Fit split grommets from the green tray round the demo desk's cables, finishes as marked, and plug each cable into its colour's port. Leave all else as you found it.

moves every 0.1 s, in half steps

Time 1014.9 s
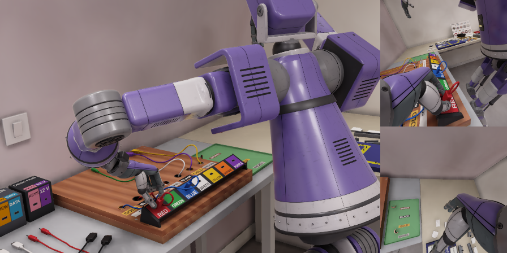C517 R563553692508588453480547586096t515488623i521606624m504606625r487607622e585527629 L467638533533593482440506420009t516470624i516437625m507456567r490458561e450560462

Lt498508500i498492500m500500504
L500498500i499493500
L496492502t500502500i500495500m499500502
L493482503
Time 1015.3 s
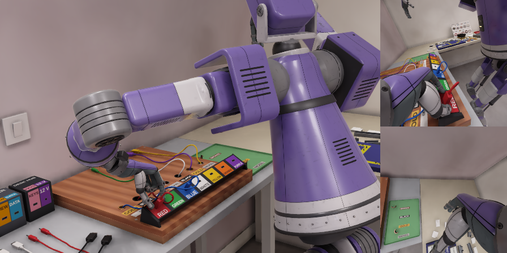C517 R563553692508588453480547586096t515488623i521606624m504606625r487607622e585527629 L467637533533593482440506420019t515477624i515429625m506456571r490460566e450559462

L490470506t500499500i500501500m500500502
L486460508m500500502
L488466507m500500502
L491478504
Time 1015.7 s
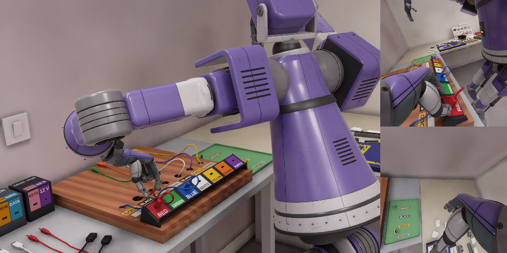C517 R563553692508588453480547586096t515488623i521606624m504606625r487607622e585527629 L464630535533593482441506420018t515476624i515429625m506457573r490460566e451559461

L496488502i500501500
hold
hold
hold
L496490506501500502500t500496500i500505500
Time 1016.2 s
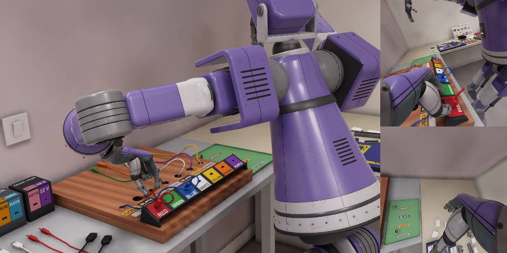C517 R563553692508588453480547586096t515488623i521606624m504606625r487607622e585527629 L464629535533593482441506420018t515476624i515430625m506457574r490460566e451558461

L491476515502500504500
L482456529506502508500t500499500i500502500
L472440546510504513500t501494499i501507498r500500499
L458446571515504522500t500499500i500501500r500501500
